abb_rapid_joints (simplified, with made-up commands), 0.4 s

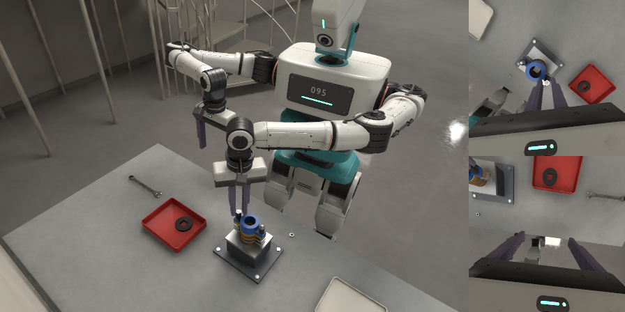R joints 105 61 -91 124 -77 95 -109, 361 -241 1037, 0 0 -100, -12 -99 0, 116. L joints 100 -6 -96 54 -78 91 -79, 522 -57 1017, 0 0 -100, 67 -74 0, 21. Torso joints 395. Base. Camera 1011 228 1671, -66 -41 -63, -53 85 1
T_ROB_R: MoveAbsJ [105.1,60.7,-91.5,124.5,-77.4,95.3,-108.9], v10, fine, tool0;
T_ROB_R: g_MoveTo 115.8;
T_ROB_L: MoveAbsJ [99.7,-5.8,-95.5,53.9,-78.4,90.6,-78.8], v10, fine, tool0;
T_ROB_L: g_MoveTo 21.0;
Set_torso [395.0];
Set_base [0.0,0.0,0.0];

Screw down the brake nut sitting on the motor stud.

T_ROB_R: MoveAbsJ [105.0,60.8,-91.5,124.5,-77.5,95.2,-109.0], v10, fine, tool0;
T_ROB_L: MoveAbsJ [101.4,-6.0,-99.1,53.9,-74.8,88.5,-25.2], v40, fine, tool0;
Set_base [0.2,-0.1,0.0];
